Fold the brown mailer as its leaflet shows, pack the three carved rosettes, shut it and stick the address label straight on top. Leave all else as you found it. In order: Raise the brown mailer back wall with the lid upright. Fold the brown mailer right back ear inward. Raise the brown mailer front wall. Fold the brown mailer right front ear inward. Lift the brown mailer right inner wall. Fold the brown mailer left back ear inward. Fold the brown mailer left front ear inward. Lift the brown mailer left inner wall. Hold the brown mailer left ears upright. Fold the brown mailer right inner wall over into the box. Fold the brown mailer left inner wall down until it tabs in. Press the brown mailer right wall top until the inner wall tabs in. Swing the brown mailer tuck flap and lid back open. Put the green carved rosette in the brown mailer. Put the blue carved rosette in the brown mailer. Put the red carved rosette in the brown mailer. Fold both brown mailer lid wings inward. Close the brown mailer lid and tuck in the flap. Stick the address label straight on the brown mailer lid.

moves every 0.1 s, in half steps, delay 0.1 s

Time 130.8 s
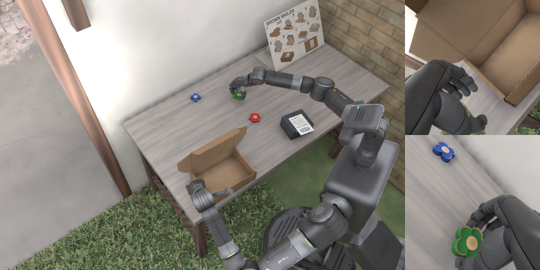C554 R540833551499600500424499565050t515509624i521571625m503576625r488567622l473569609e636787518 L488814395500600500525500403040t515481624i521426625m504426626r488425621l472423609e529799312

R574484403499488498500
R571482400499488498500
R566480399499488498500t500514499r500498499
R560480395499488498500
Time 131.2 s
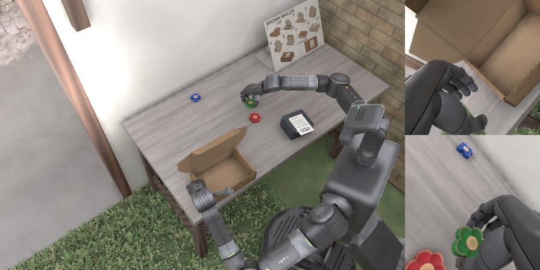C554 R552830534500600501420499560050t515509624i521571625m504576626r488568622l473569609e649787521 L488814395500600500525500403040t515481624i521426625m504426626r488425621l472423609e529800312

R554480393497488500500
R547480390497488500500e534490503
R539478389500488500500e517488503
R531478385500486500500
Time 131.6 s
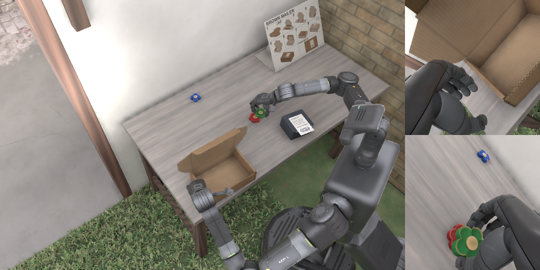C554 R563826511499600500415499552050t515509624i521571625m504576626r487567621l473569609e660785522 L488814395500600500525500403040t515481624i521426625m504426626r488425621l472423609e529800312

R524478382499486498500
R517478382499488498500
R507478382499488498500
R497480382499488498500
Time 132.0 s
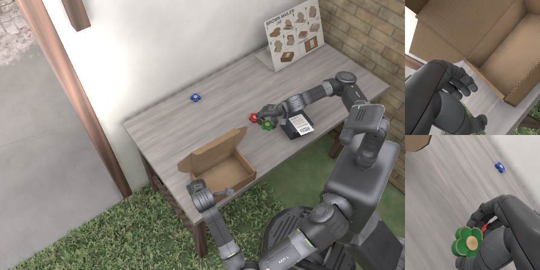C554 R567822487500600500411499545050t515509624i521571625m504576626r487567621l473569609e653786521 L488814395500600500525500403040t515481624i521426625m504426626r488425621l472423609e529800312

R486480384499488498500
R479480387500488500500e396502478
R469482387498488501500e386500468
R459484391500488500500e382498459
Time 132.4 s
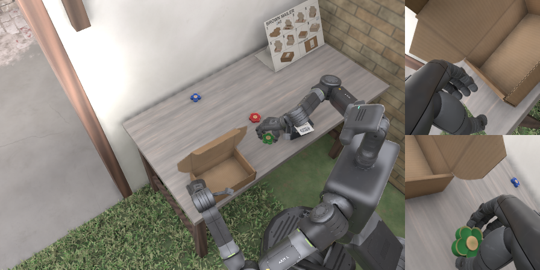C554 R563818465500600500407499537050t515509624i521571625m504576626r487567621l473569609e633787517 L488814395500600500525500403040t515481624i521426625m504426626r488425621l472423609e529799312

R449486394499488498500e381500447
R441486400500488500500e389496441
R434490404498488501500e400496436
R427492412498488501500e410494432
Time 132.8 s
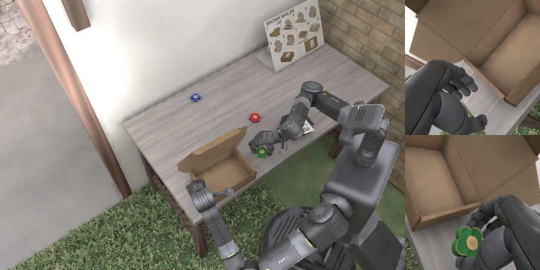C554 R553816446500600500405500530050t515509624i521571625m504576626r487567621l473569609e616787509 L488814395500600500525500403040t515481624i521426625m504426626r488425621l472423609e529800312

R419496418498488501500e418492430
R412502428500488500500
R403508439501488502500
R396514451500486503500
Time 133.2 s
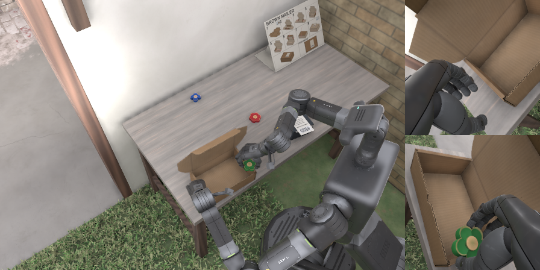C554 R534816429501600500402501521050t515509624i521571625m504576626r487567621l473569609e596785491 L488814395500600500525500403040t515481624i521426625m504426626r488425621l472423609e529800312

R394524468500488503500
R397530483498488501500
R432522494
R473508500
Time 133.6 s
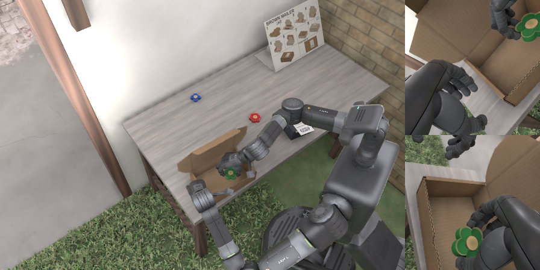C554 R515821424501600500401501514050t515509624i521571625m504576626r487567621l473569609e589786481 L488814395500600500525500403040t515481624i521426625m504426626r488425621l472423609e529800312

R498500504
R502498503500500503500
hold
R502518503t501514500r500499500
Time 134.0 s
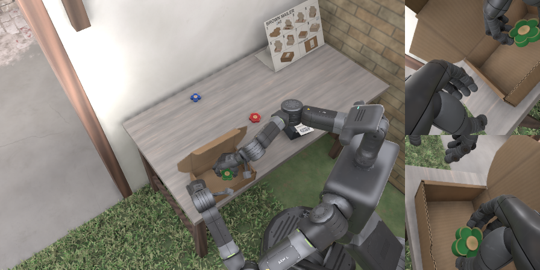C554 R514821424500600500401500514050t515509624i521571625m504576626r487567621l473569609e589786481 L488814395500600500525500403040t515481624i521426625m504426626r488425621l472423609e529800312

R501554504e508522501
R500580507
R497584507
R499572506
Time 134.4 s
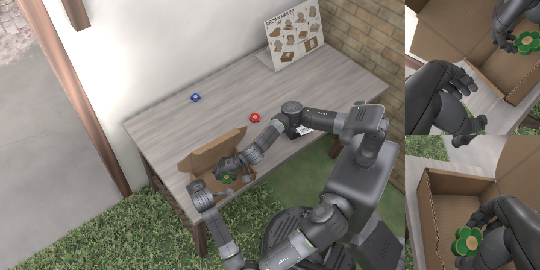C554 R514834425500600500401500514050t515509625i521571625m504576626r487567622l473569609e591792481 L488814395500600500525500403040t515481624i521426625m504426626r488425621l472423609e529799312

R502554503
R503534500t500507499i500496499m500497499
Rt499500500i500499500m500499500r500499500
Rt500499500i500501500m500501500r500501500l500501500
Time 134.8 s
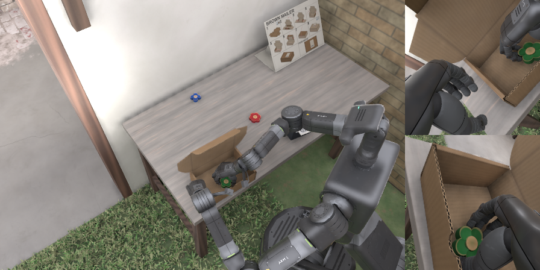C554 R513843425500600500401500514051t515508625i521571625m504576625r487567622l473569609e592797480 L488814395500600500525500403040t515481624i521426625m504426626r488425621l472423609e529799312

Rt500499500i500502500m500502500r500502500l500502500
Rt500499500i500503500m500503500r500503500l500503500
Rt500498500i500503500m500503500r500504500l500504500
Rt500497500i500510500m500507500r500510500l500510500
Rt501500500i500511500m500505500r500513500l500513500
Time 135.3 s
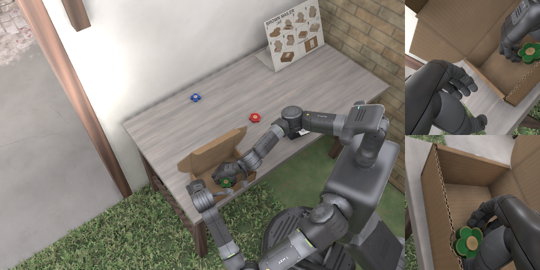C554 R513842425500600500401500514059t515505625i521576626m504581626r487573622l473575609e592796480 L488814395500600500525500403040t515481624i521426625m504426626r488425621l472423609e529799312

Rt500503500i500508500r500512500l500509500
Rt500504500l500504500
Rl500503500
Rl500503500
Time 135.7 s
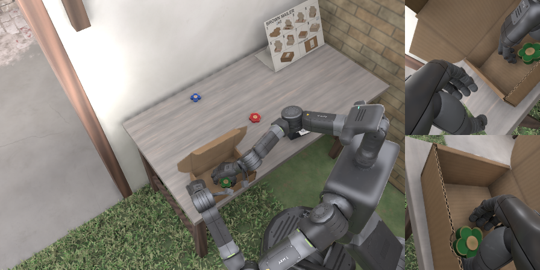C554 R513842425500600500401500514061t515508625i521584626m504584626r487584622l473585609e592796480 L488814395500600500525500403040t515481624i521426625m504426626r488425621l472423609e529799312

hold
Rt500501500
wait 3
R502500503
hold
hold
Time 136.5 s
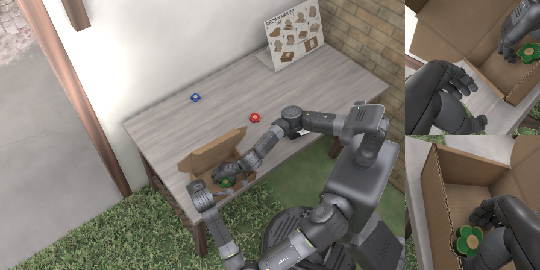C554 R513843425500600500401500514060t515509625i521584626m504584626r487585622l473587609e592797480 L488814395500600500525500403040t515481624i521426625m504426626r488425621l472423609e529799312

R503498500
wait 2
R503452500t500497500i500503500m500504500r500504500l500503500 L484492474
R506406501t500491500i500509500m500509500r500509500l500505499e488448511 L467488447
R518380504t500491500i500509500m500509500r500509500l500506498 L456488428
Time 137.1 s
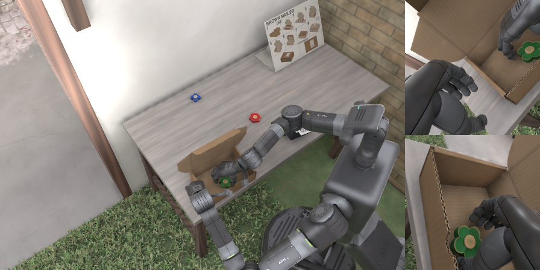C554 R514837425500600500401500514064t515507625i521586626m504587626r487587622l473589609e592796481 L486814392500600500525500403040t515481624i521426625m504426626r488425621l472423609e529799312

R537394508500498500500l500505498 L457496430
R568414520500494500500 L457504433
R591434531500492500500 L460508437
R605452543502492499500e552482573 L475506459498498501500
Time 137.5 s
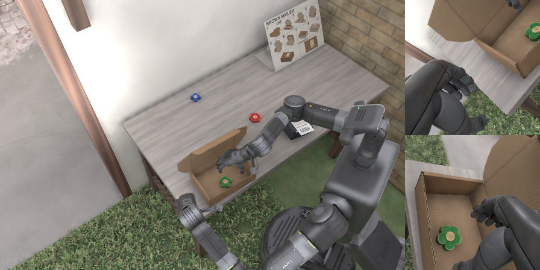C554 R525816429499600500401499511079t515500625i521594626m504594626r487594622l473593608e595785490 L476814377500600500525500403040t515481624i521426625m504426626r488425621l472423609e532795305

R608462551500492497500e562484573
R605470560499492498500e573490575
R601476566499492498500e584496573
R597484574499492498500e596498569
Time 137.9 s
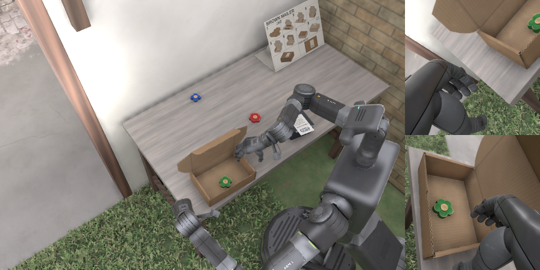C554 R545810440499600500400499505079t515499625i521594626m504594626r487594622l473594608e609783505 L474814374500600500526500404040t515481624i521426625m504426626r488425621l472423609e532795304

R593488579502492499500e608498568
R587496588502492499500e621500563
R577500595499492498500e633500555
R560504605499492498500e640498545
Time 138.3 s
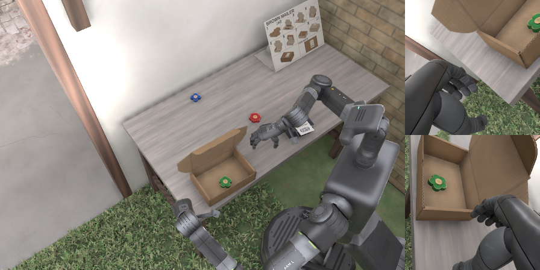C554 R562809457499600500400499500079t515499625i521594626m504594626r487594622l473594608e633783518 L474814374500600500526500404040t515481624i521426625m504426626r488425621l472423609e532795304

R542510610499492498500
R510516611500492500500
R479520608500494500500
R445522598500494500500
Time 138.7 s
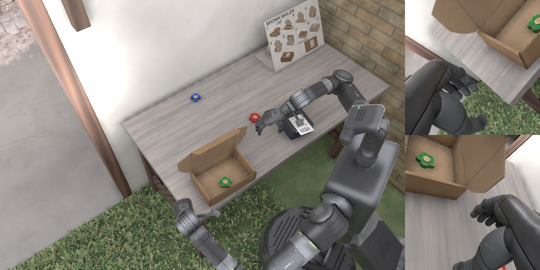C554 R565811479500600500400500495079t515499625i521594626m504594626r487594622l473594608e653783522 L475814374499600500526500404040t515481624i521426625m504426626r488425621l472423609e532795304

R428520578500492500500 L500500500
R445512547
hold
hold
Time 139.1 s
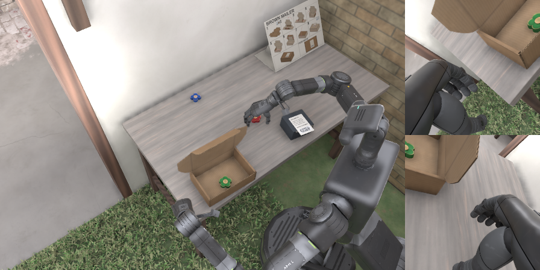C554 R555814490500600499400500491079t515499625i521594626m504594626r487594622l473594608e649785521 L474814374500600500526500404040t515481624i521426625m504426626r488425621l472423609e532795304

hold
R502500499
hold
hold
R499500498
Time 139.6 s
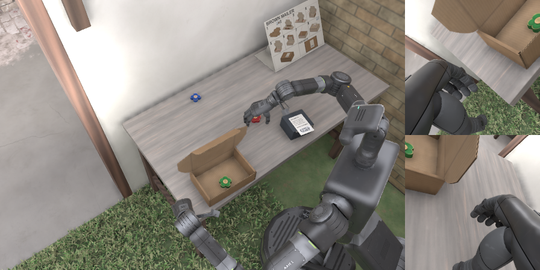C554 R555814489500600499400500491079t515499625i521594626m504594626r487594622l473594608e650785521 L474814374499600500526500404040t515481624i521426625m504426626r488425621l472423609e532795304

hold
hold
hold
hold
B507500501
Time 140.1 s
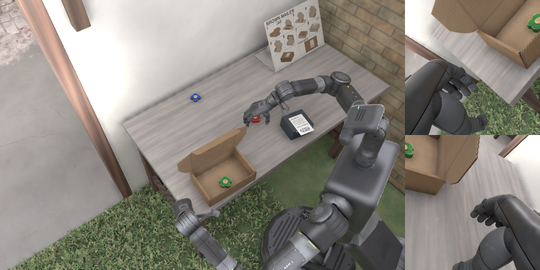C554 R555814489500600500400500491079t515499625i521594626m504594626r487594622l473594608e649785521 L474814374499600500526500404040t515481624i521426625m504426626r488425621l472423609e532795304

B519501501
B534501502
B545501503
B553500504
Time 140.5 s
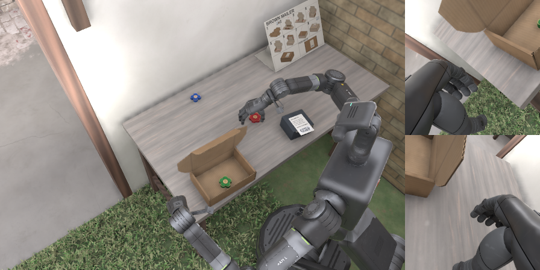C554 R544814495499600500400499491079t515499625i521594626m504594626r487594622l473594608e638785528 L465814380499600500527500404040t515481624i521426625m504426626r488425621l472423609e522795310

B556501504
B556501504
B551501504
B543500504
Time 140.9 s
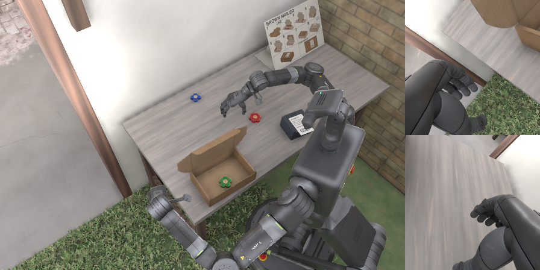C554 R523815507500600499401500489079t515499625i521594626m504594626r487594622l473594608e617785541 L445815391500600500528500404040t515481624i521426625m504426626r488425621l472423609e504795322

L506496498500500500500 B532501503
B518500501
hold
L505496497
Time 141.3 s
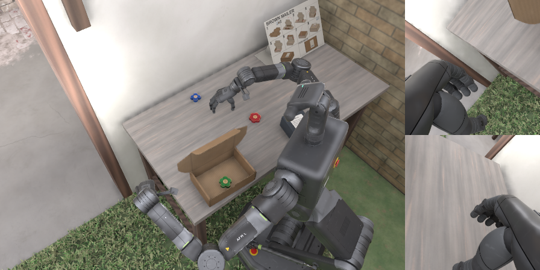C554 R515814512500600499401500489079t515499625i521594626m504594626r487594622l473594608e609785546 L437814395500600500528500404040t515481624i521426625m504426626r488425621l472423609e497795326

hold
hold
hold
hold
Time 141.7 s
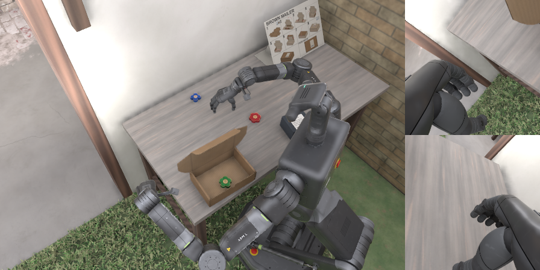C554 R515814512500600500401500489079t515499625i521594626m504594626r487594622l473594608e609785546 L438814395500600500528500404040t515481624i521426625m504426626r488425621l472423609e497795326

hold
R476500532500516500500
R450504565500532500500
R436510583500542500500
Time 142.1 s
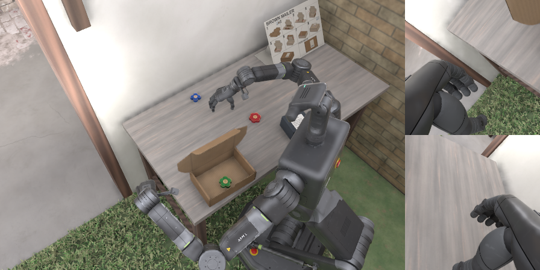C554 R511815517500600499400500499079t515499625i521594626m504594626r487594622l473594608e607785545 L438814395500600500528500404040t515481624i521426625m504426626r488425621l472423609e497795326

R436514583500542500500
R436518580501542502500
R438522581501542502500
R438528581503542500500e446500482
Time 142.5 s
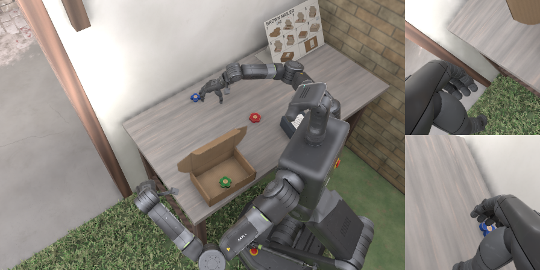C554 R498818533500600499404500527079t515499625i521594626m504594626r487594622l473594608e597786543 L438814395500600500528500404040t515481624i521426625m504426626r488425621l472423609e497795326

R438530581502542499500
R438534579501542502500
R440536575501542502500
R441542576501542502500
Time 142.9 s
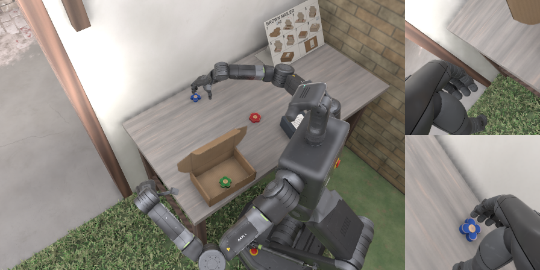C554 R485825549500600499415501553079t515499625i521594626m504594626r487594622l473594608e585787538 L438814395500600500528500404040t515481624i521426625m504426626r488425621l472423609e497795326

R445540571503540500500
R467528546503526500500
R486510518
hold
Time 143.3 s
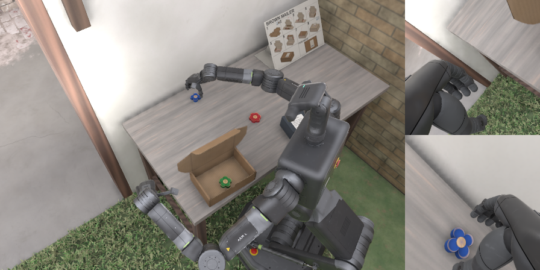C554 R478831559501600500426501568079t515499625i521594626m504594626r487594622l473594608e575787531 L438814395500600500528500404040t515481624i521426625m504426626r488425621l472423609e497795326

hold
hold
R503500500
hold
R506498501
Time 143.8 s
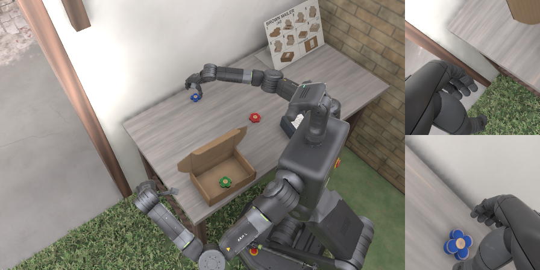C554 R478831559500600500427500568079t515499625i521594626m504594626r487594622l473594608e574787531 L438814395500600500528500404040t515481624i521426625m504426626r488425621l472423609e497795326

hold
hold
hold
R502530503t500502500i500498500m500498500r500498500l499500500
